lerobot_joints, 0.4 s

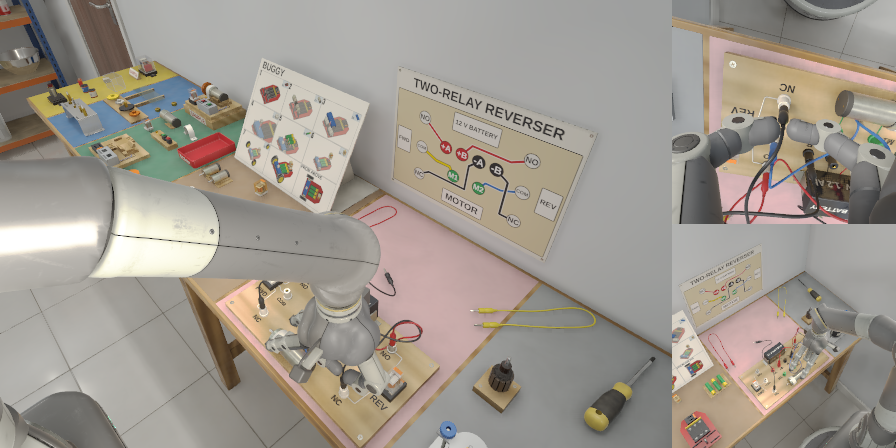R joints 65 11 50 121 -27 61 -122, 459 -132 922, 0 0 -100, -12 99 0, 5, tips 0 -16 158, 30 125 157, 0 12 160, -30 125 157. Torso joints 649. Base. Camera 212 -388 1553, 52 54 -66, 70 -72 -3
{"j1.pos": 64.9, "j2.pos": 10.8, "j3.pos": 50.5, "j4.pos": 121.5, "j5.pos": -27.1, "j6.pos": 60.6, "j7.pos": -121.7, "grip.pos": 3, "thumb_x.pos": 0.0, "thumb_y.pos": -15.6, "thumb_z.pos": 157.9, "index_x.pos": 30.3, "index_y.pos": 124.7, "index_z.pos": 157.0, "middle_x.pos": 0.0, "middle_y.pos": 12.5, "middle_z.pos": 159.8, "ring_x.pos": -30.3, "ring_y.pos": 124.5, "ring_z.pos": 157.0, "t1.pos": 649.3, "forward.pos": 0.0, "left.pos": 0.0, "turn_left.pos": 0.0}

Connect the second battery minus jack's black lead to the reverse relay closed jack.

{"j1.pos": 64.5, "j2.pos": 11.2, "j3.pos": 50.4, "j4.pos": 121.6, "j5.pos": -27.4, "j6.pos": 60.2, "j7.pos": -121.1, "grip.pos": 0, "thumb_x.pos": 0.0, "thumb_y.pos": -10.5, "thumb_z.pos": 158.0, "index_x.pos": 30.3, "index_y.pos": 124.8, "index_z.pos": 157.2, "middle_x.pos": 0.0, "middle_y.pos": 9.3, "middle_z.pos": 160.2, "ring_x.pos": -30.3, "ring_y.pos": 125.3, "ring_z.pos": 156.2, "t1.pos": 649.2, "forward.pos": 0.1, "left.pos": 0.0, "turn_left.pos": 0.0}
